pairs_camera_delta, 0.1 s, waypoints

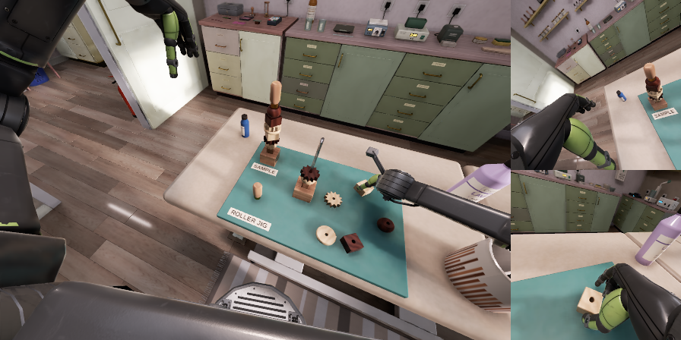R 416 53 686, -15 32 94, 91 -31 26, 37, tips 15 11 124, 15 83 125, 6 44 75, -10 41 66, -21 40 59. L -164 -252 428, 0 63 77, -16 76 -63, 96, tips 15 12 123, 21 -106 124, 4 -106 125, -13 -107 122, -28 -104 102. Camera 629, 0 -63 -77

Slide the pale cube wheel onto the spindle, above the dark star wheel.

R: position x=+0 y=+13 z=+14 rotation rx=+0.1 ry=+0.1 rz=+0.1 grip=+1 thumb thumb_x=+0 thumb_y=+0 thumb_z=+0 index index_x=+0 index_y=+0 index_z=+0 middle middle_x=+0 middle_y=+0 middle_z=+0 ring ring_x=+0 ring_y=+0 ring_z=+0 little little_x=+0 little_y=+0 little_z=+0 | L: position x=-1 y=+0 z=+0 rotation rx=+0.0 ry=+0.0 rz=-0.1
